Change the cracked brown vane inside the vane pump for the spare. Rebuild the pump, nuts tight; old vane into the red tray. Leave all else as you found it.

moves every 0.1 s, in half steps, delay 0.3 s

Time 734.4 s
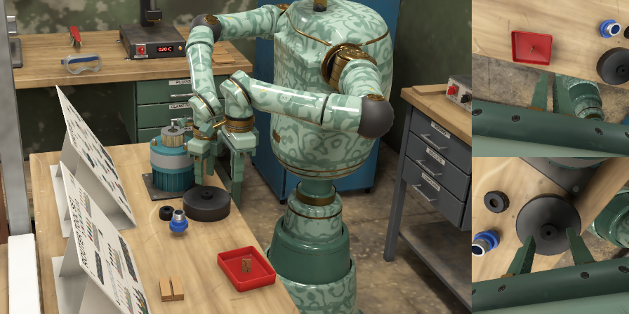C527 R486730660500600501547499588049e483644725 L507694598500600500467500594010e577644580

hold
hold
hold
hold
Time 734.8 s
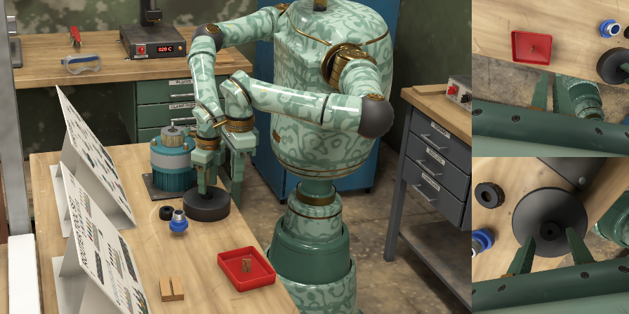C527 R488734658500600500547500588049e484648723 L508694598500600500467500594010e577643580

R501504502
R499510502e497518503
R499520502e496530507
R500526500e501530502
R500520500
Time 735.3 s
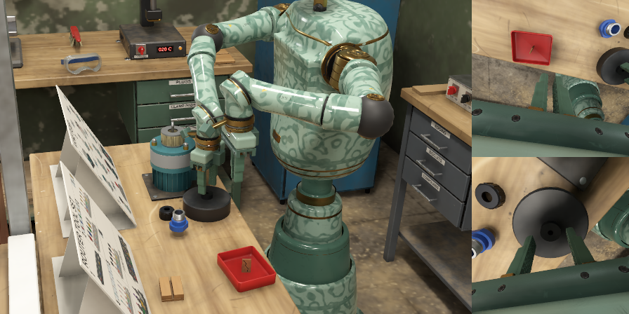C527 R487735658500600500547500588049e484648723 L507694598500600500467500594010e577643580

R502512501
hold
hold
R500500500500500500460
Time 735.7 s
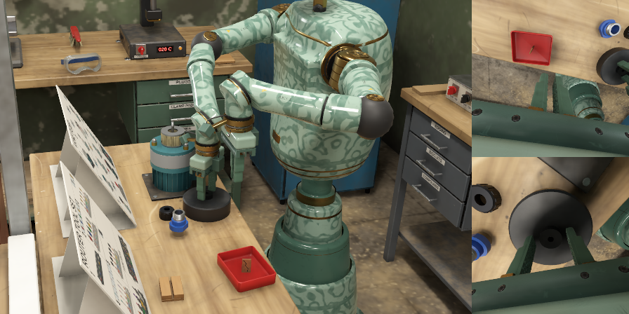C527 R487739658500600500547500588049e484654724 L507694598500600500467500594010e577644580

R500500500500500500460
R500498500500500500460
R500498500500500500490
R500498500500500500490
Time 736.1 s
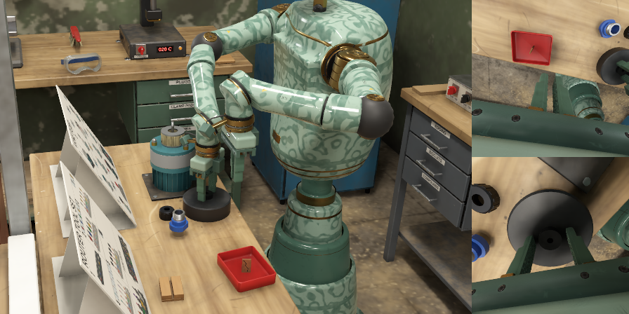C527 R487740658500600500547500588047e484654724 L507694598500600500467500594010e577644580

R501494502500500500490
R501488502
R500480500
R502474499
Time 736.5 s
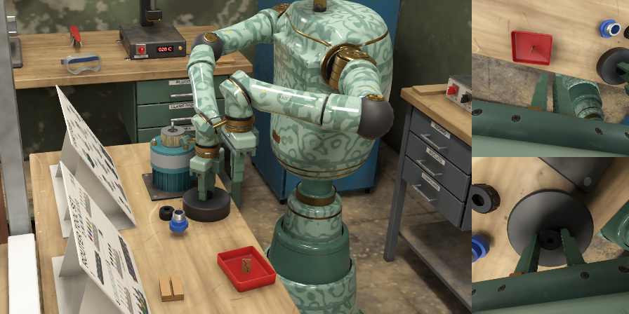C527 R487740658500600500547500588033e484654724 L507694598500600500467500594010e577644580

R502478501
R501486502
R500492500
R500496500
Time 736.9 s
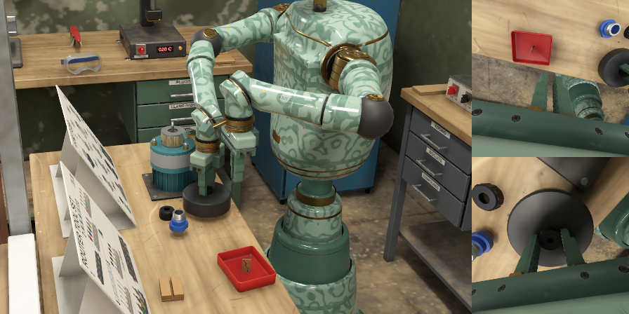C527 R487736658500600500547500588033e483652724 L507694598500600500467500594010e577644580

hold
hold
R501484502500498500500
R501464502
R499438502500496500500
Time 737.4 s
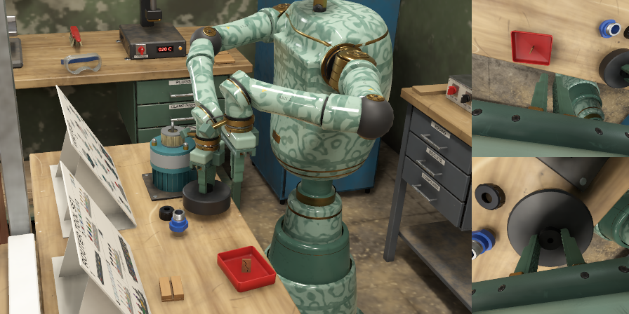C527 R487735658500600500547500588033e483651724 L507694598500600500467500594010e577644580

R495416506500492500500
R493402511500490500500
R488394516502490499500
R484396524502492499500
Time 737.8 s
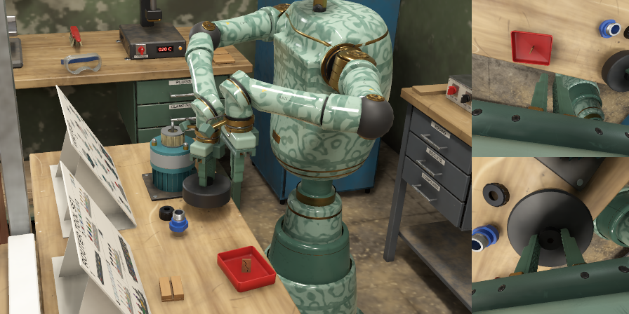C527 R487727658500600499545500589033e482645726 L507694598500600500467500594010e577644580

R478400532500492500500
R469406543500490500500
R461412551502490499500
R452430563502492499500
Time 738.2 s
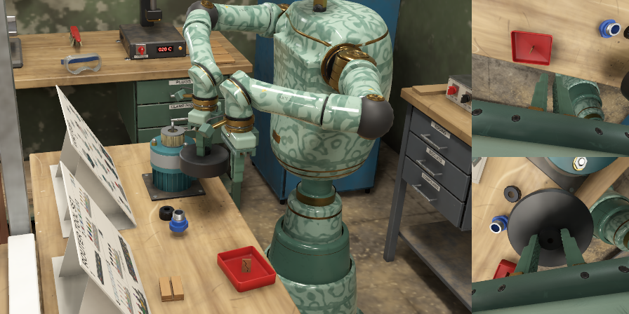C527 R484705662500600499539501592033e479632732 L507694598500600500467500594010e577644580

R445448573502492499500
R439470581502490499500
R439490581500490500500
R451510567500492500500
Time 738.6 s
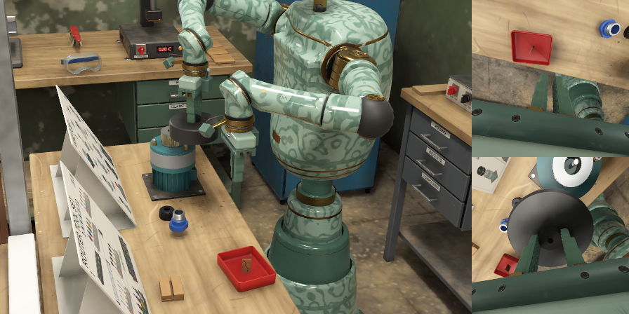C527 R476686672500600499532501595033e476621744 L507694598500600500467500594010e577644580

R466526548502496499500
R482540524502498499500
R494548506
R501544502
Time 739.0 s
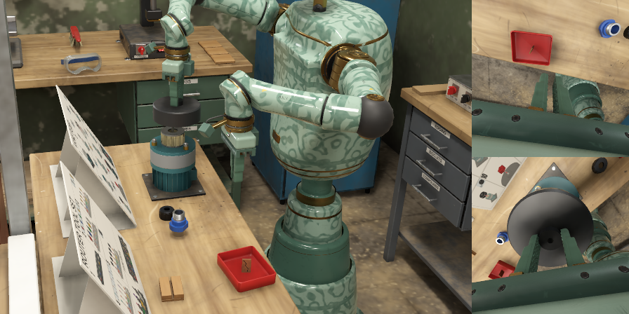C527 R463684689500600499525501597033e471621761 L507694598500600500467500594010e577644580

R502534501
R502518501
hold
hold
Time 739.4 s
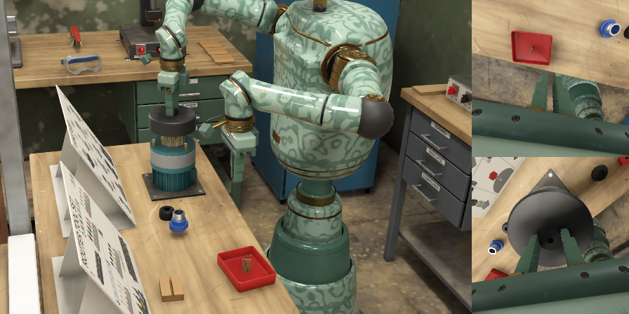C527 R461694692500600500525500597033e469627763 L507694598500600500467500594010e577644580

hold
R500502500
R500508500
R500512500
R500510500
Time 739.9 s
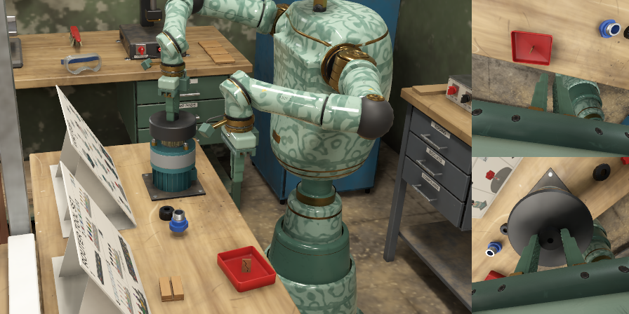C527 R461696692500600500525500597033e468628763 L507694598500600500467500594010e577644580

hold
hold
hold
R501506502
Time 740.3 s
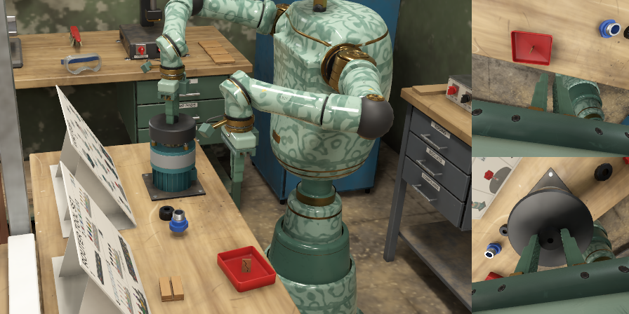C527 R461699692500600500525500597033e468630762 L507694598500600500467500594010e577644580

R500514500
R500522500
R500524500
R501518502
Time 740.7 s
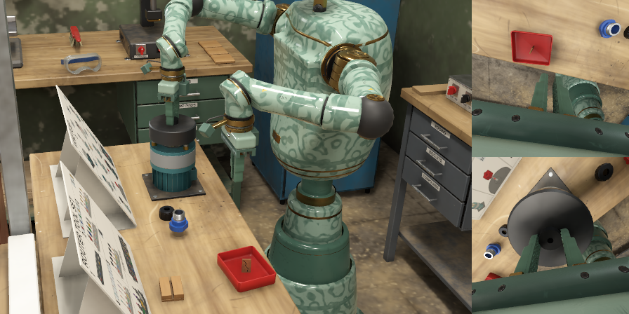C527 R461700692500600500525500597033e468630762 L507694598500600500467500594010e577644580

R501510502
R502504499
hold
hold
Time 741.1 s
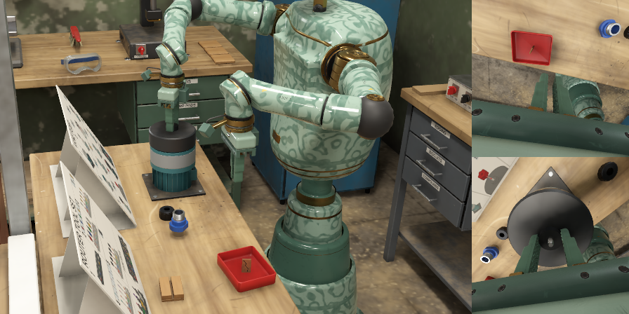C527 R461705692500600500525500597033e467633762 L507694598500600500467500594010e577644580

R500502500500500500515
hold
hold
hold
R502496501
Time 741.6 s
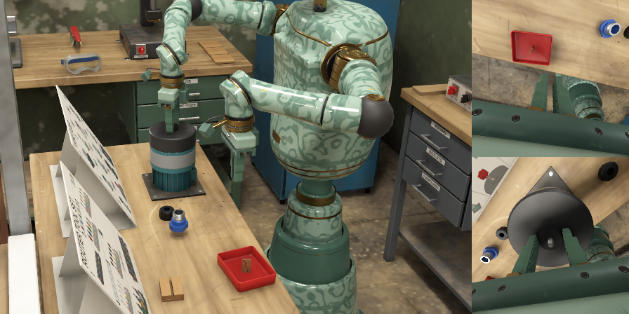C527 R461705692500600500525500597048e467634762 L507694598500600500467500594010e577644580

R502486501
R501472502
R501460502500498500500
R500456506500496500500
R497466526500494500500
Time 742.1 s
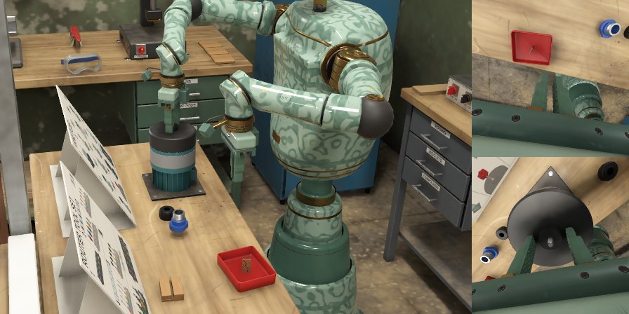C527 R461704692500600500525500597048e468633762 L507694598500600500467500594010e577644580

R496484549500490500503
R495502573500484500500
R492518590500480500500
R493530594499478498500
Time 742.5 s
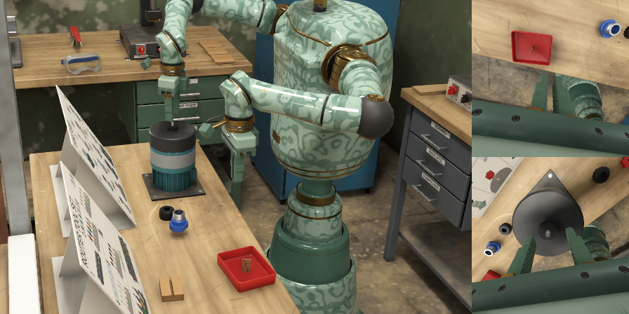C527 R461696694500600500522501598048e468628765 L507694598500600500467500594010e577644580

R493538594502478499500
R492544592502478499500
R494550590502478499500
R495554587502478499500
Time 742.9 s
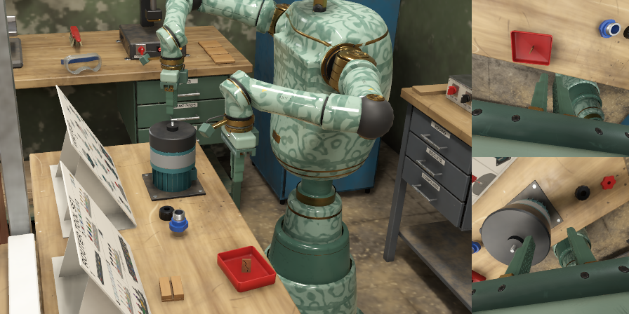C527 R459699712500600499508501600051e468631783 L507694598500600500467500594010e577644580

R494558583500478500500
R494564577500478500500
R495570573502478499500
R494574564502482499500
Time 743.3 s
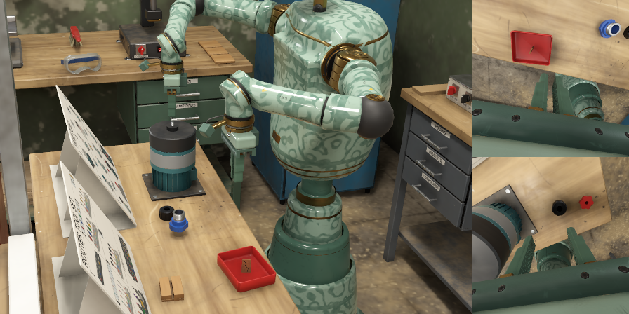C527 R457710732500600499490501600051e471640802 L507694598500600500467500594010e577644580

R496580557500488500500
R497582545501494502500
R497578530501498502500
R498558515
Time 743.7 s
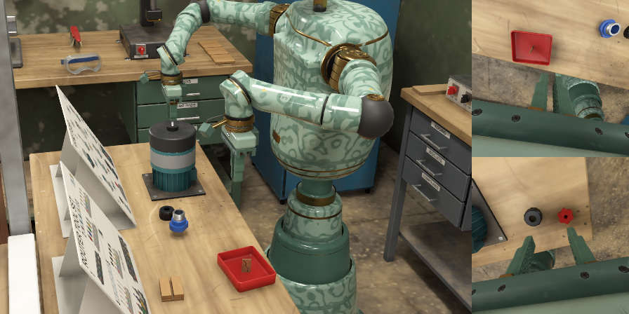C527 R455725748500600500475500597051e477650814 L507694598500600500467500594010e577644580

R501536504
R501516502
hold
hold
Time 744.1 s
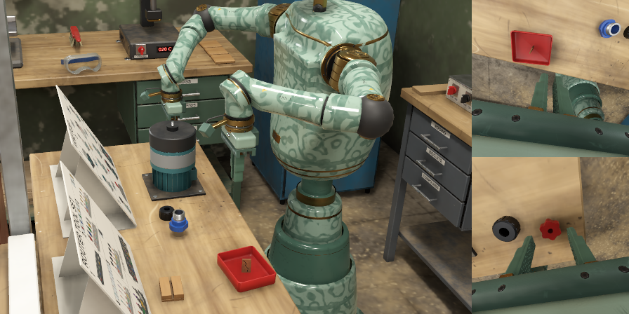C527 R454742756500600500472500596051e479658817 L507694598500600500467500594010e577644580

hold
R502504499
R502512499
R502520499
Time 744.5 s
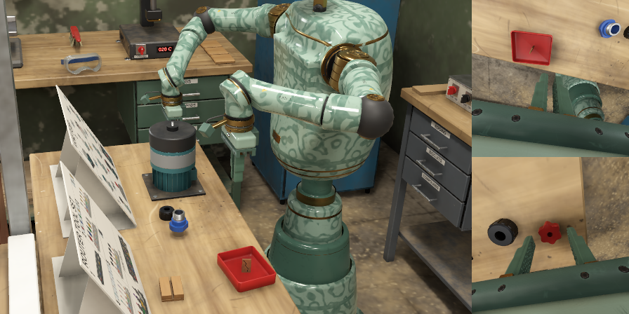C527 R454744756500600500472500596051e479659817 L507694598500600500467500594010e577644580

R500524500
R500520500
R502512499
R502504499
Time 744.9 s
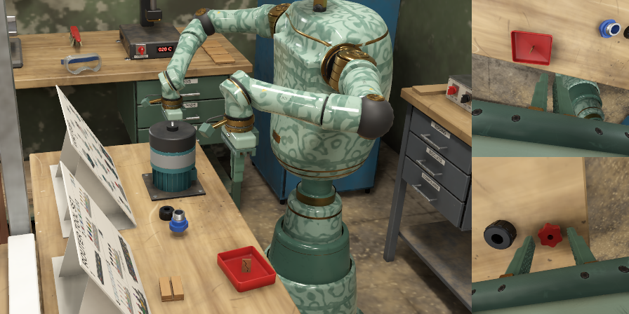C527 R455748756500600500472500596051e479660816 L507694598500600500467500594010e577644580

hold
hold
R501500502500500500460
R501500502500500500460
R500500500500500500463
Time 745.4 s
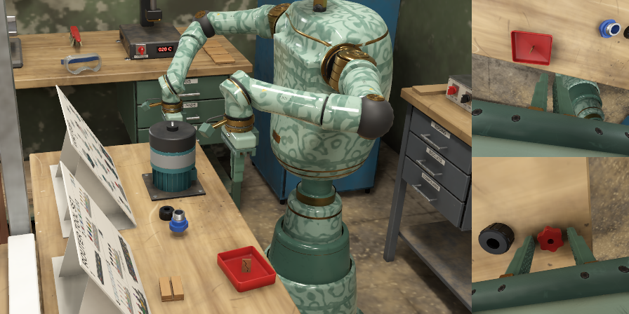C527 R455750756500600500472500596051e479662815 L507694598500600500467500594010e577644580

hold
R500496500
R500492500
R500486500
R500478500
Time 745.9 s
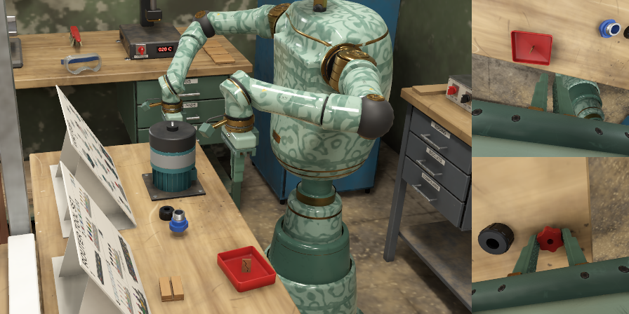C527 R455750756500600500472500596037e479662815 L507694598500600500467500594010e577644580

R502476499
R502482499
R500488500
hold
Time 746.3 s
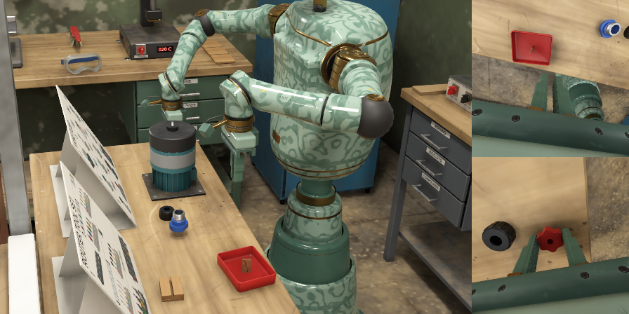C527 R454747756500600500472500596037e479661816 L507694598500600500467500594010e577644580

hold
hold
R500486500500480500500
R501470498500458500500
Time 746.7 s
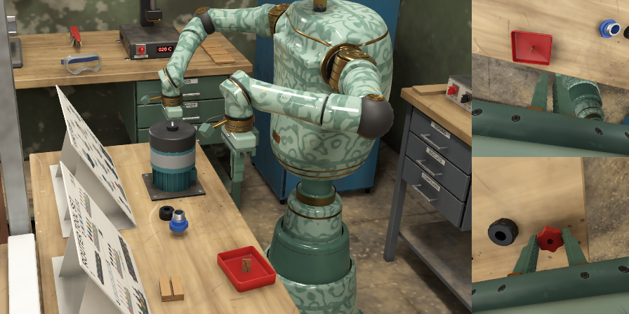C527 R455744756500600500472500596037e479659816 L507694598500600500467500594010e577644580

R502450491499432498500
R503436482499410498500
R504432472500400500500
R504434463500398500500
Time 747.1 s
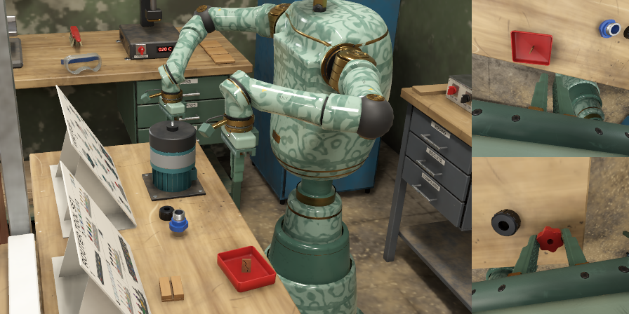C527 R455740755500600500451500587037e479658817 L507694598500600500467500594010e577644580

R502438460500398500500
R505442455500398500500
R506446450500398500500
R505448446500398500500
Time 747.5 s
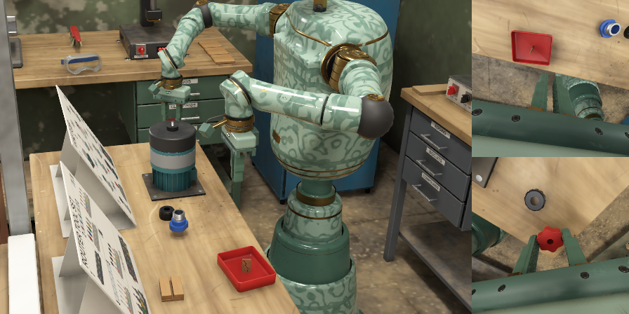C527 R455725748500600500404500529037e478653816 L507694598500600500467500594010e577644580

R504452444500400500500
R505454442500398500500
R505456440500398500500
R506458438500396500500
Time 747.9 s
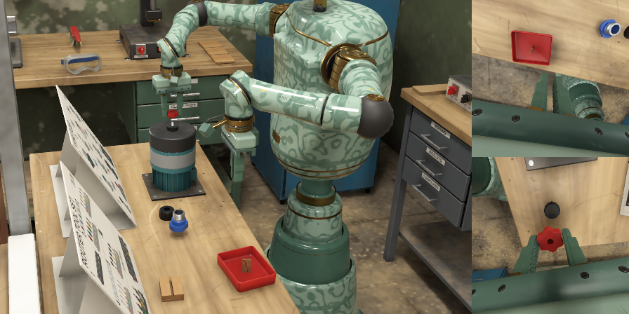C527 R456713737500600500412500453037e473650808 L507694598500600500467500594010e577644580

R506462436500396500500
R506464436498400501500
R507468433498400501500
R507470433498398501500
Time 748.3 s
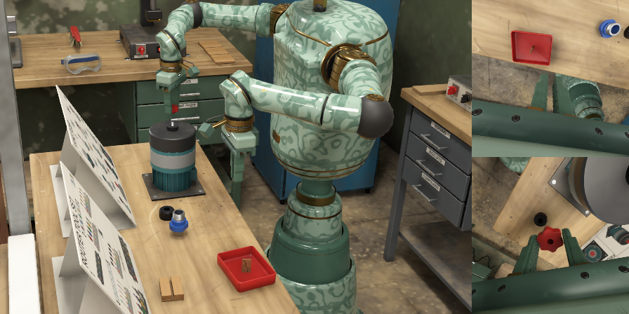C527 R458704723501600501472501404037e469649796 L507694598500600500467500594010e577644580

R508472431498396501500
R508478429498398501500
R506486431500402500500
R506496436500408500500
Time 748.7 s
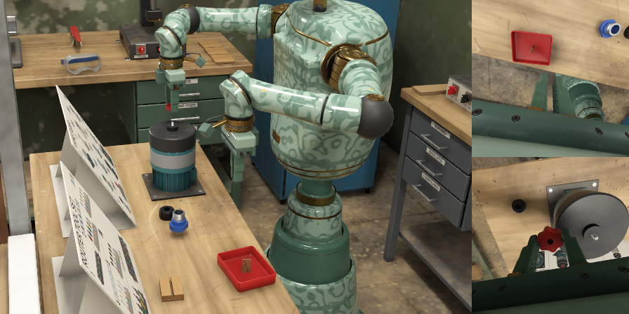C527 R459697708501600500548500413037e466649782 L507694598500600500467500594010e577644580

R505508455499430502500
R504514478499454502500
R502510493498478501500
R499504498498494501500
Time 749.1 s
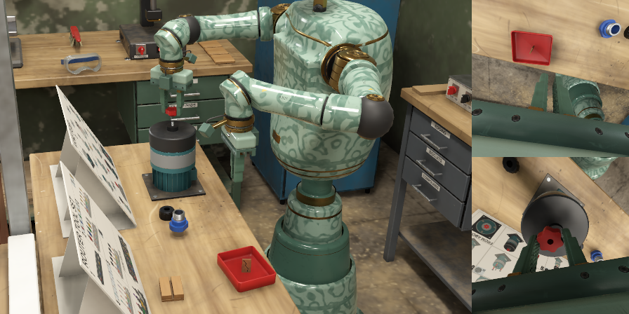C527 R461695694501600501594499466037e466653765 L507694598500600500467500594010e577644580

hold
hold
R502504501
R503508503
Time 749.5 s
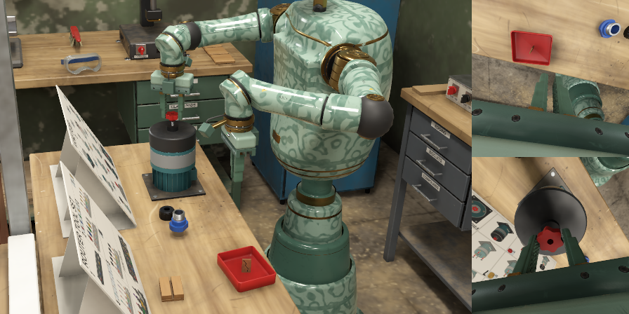C527 R461697692500600500598500480037e467657762 L507694598500600500467500594010e577644580

R501510502
R500510500
hold
R502502501
hold
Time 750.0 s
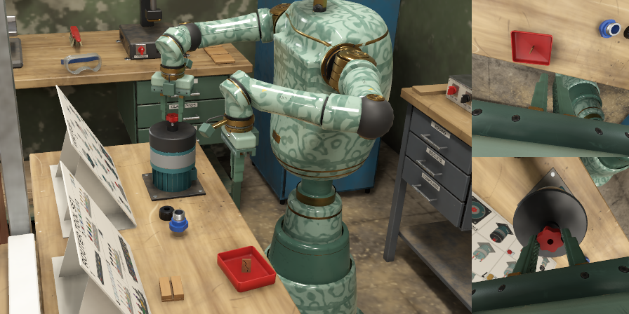C527 R461698692500600500598500480037e467658762 L507694598500600500467500594010e577644580

hold
R501502502
R500506500
R500506500
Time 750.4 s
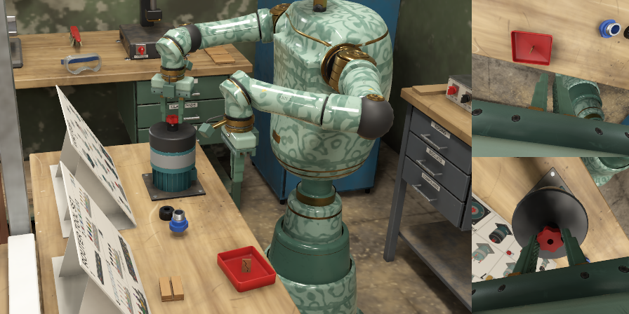C527 R461699692500600500598500480037e467659763 L507694598500600500467500594010e577644580

R501504502500508500500
R501504502500546500500
R501504502500586500500
R501504502500604500500
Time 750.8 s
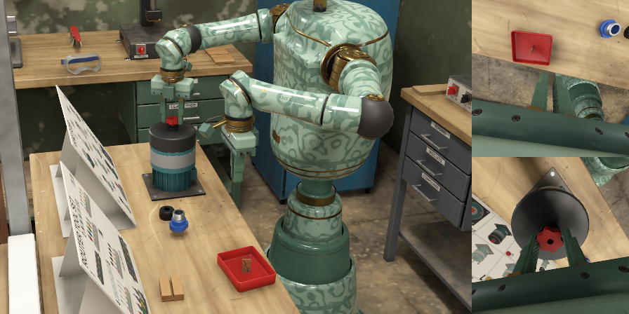C527 R461700692500600500598500480037e467660762 L507694598500600500467500594010e577644580

R502504501500606500500
R502504501500608500500
R502506501499608498500e499476502
R502506501501608498500
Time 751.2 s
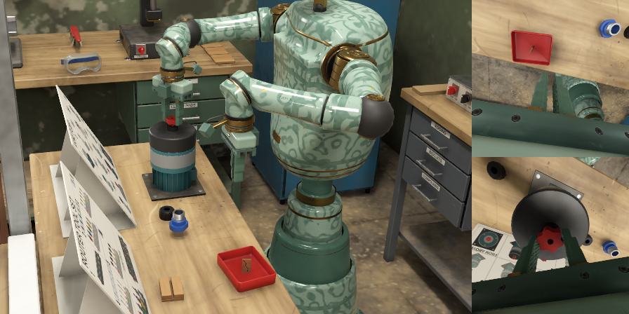C527 R461700692500600500574500433037e466655763 L508694598500600500467500594010e577644580

R502506501500608500500
R502506501500608500500
R502506501501608498500
R502506501499608498500
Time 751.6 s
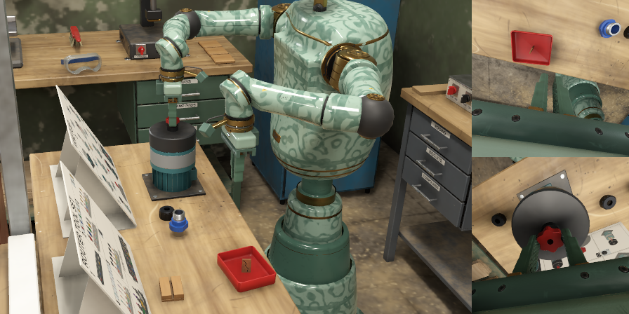C527 R461700692500600500501500400037e466648764 L508694598500600500467500594010e577643580

R502506501500606500500
R502506501502608499500
R501506502502608499500
R501506502502608499500
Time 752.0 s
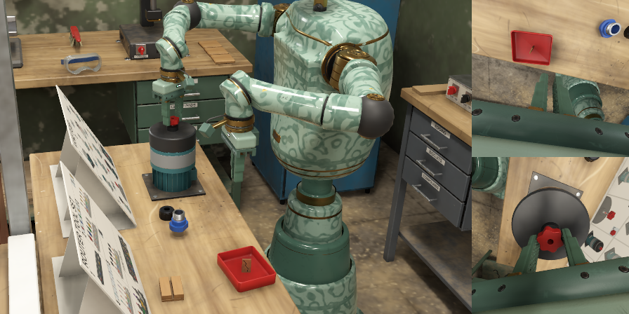C527 R461700692500600499428500431037e466640764 L508694598500600500467500594010e577643580

R501506502502610499500
R501506504502608499500
R501506504502606499500
R501506504502608499500
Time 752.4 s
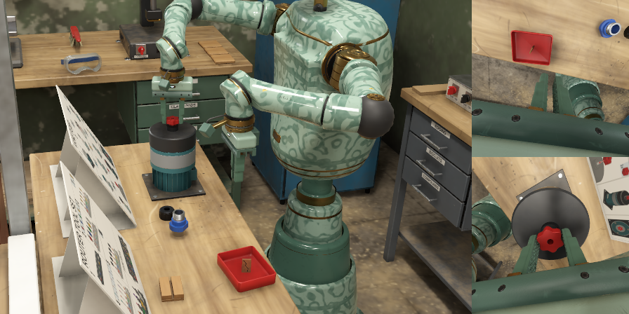C527 R461700692500600500400500506037e468632763 L508694598500600500467500594010e577643580

R501506504502610499500
R501506504502610499500
R501506504502608499500
R499506504502608499500e511478488
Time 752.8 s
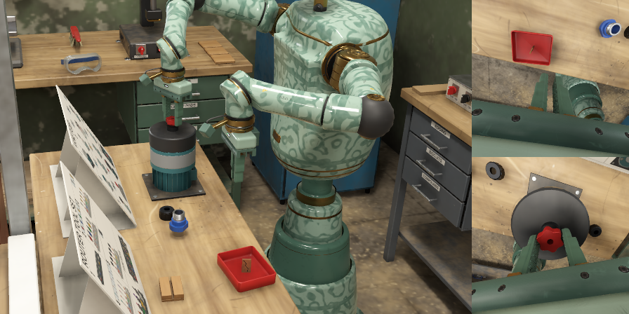C527 R461700692500600500436500577037e470625761 L508694598500600500467500594010e577643580

R499506504502600499500e501498498
R499506504502562499500
hold
hold
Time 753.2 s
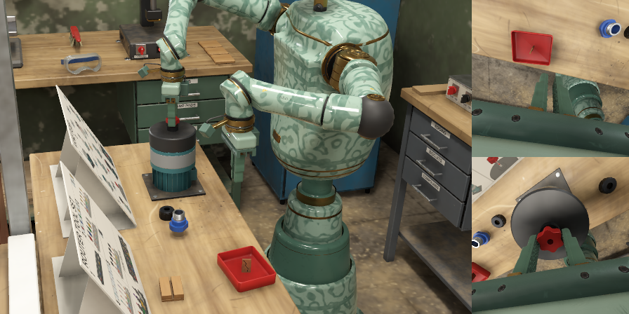C527 R461700692500600500513500599037e473618758 L508694598500600500467500594010e577643580

hold
R500506506502500499515
hold
hold
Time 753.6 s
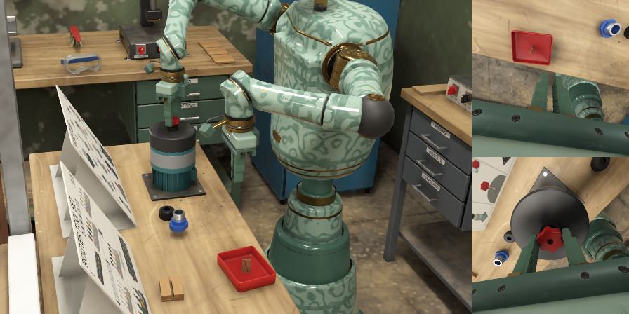C527 R461700692500600499539500592037e473618758 L508694598500600500467500594010e577643580

R502498499
R504498499500476500500
R502498499500434500500
R500500500500406500500
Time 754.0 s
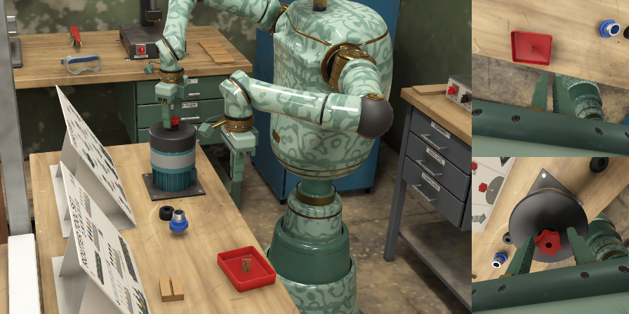C527 R461701692501600500540500592052e473618758 L507694598500600500467500594010e577643580

R500500500498396501500
R500500500498396501500
R500498500500396500500
R500498500500396500500
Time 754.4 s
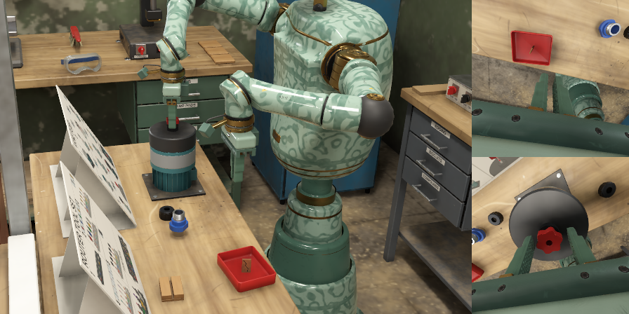C527 R461701692500600500487500599052e471622759 L507694598500600500467500594010e577643580

R502500499500394500500
R501500502500394500500
R501500502500396500500
R502500499500398500500
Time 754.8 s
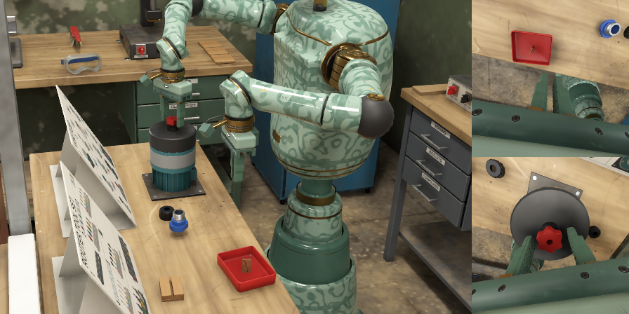C527 R461701692500600500420500560052e468631763 L507694598500600500467500594010e577643580

R502500499500396500500
R500500500500394500500
R500498500500394500500
R500498500500396500500
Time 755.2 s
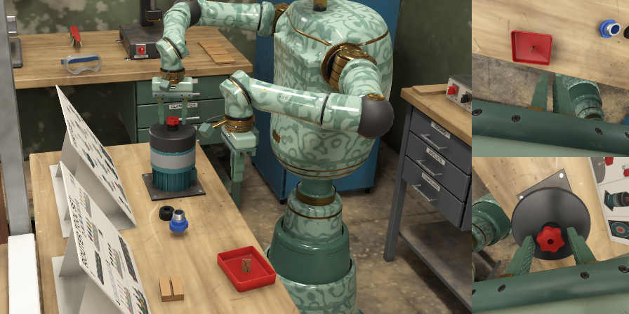C527 R461701692500600500401500484052e467639764 L507694598500600500467500594010e577643580

R502500499500398500500
R502500499500396500500
R500500500500394500500
R500500500498396501500
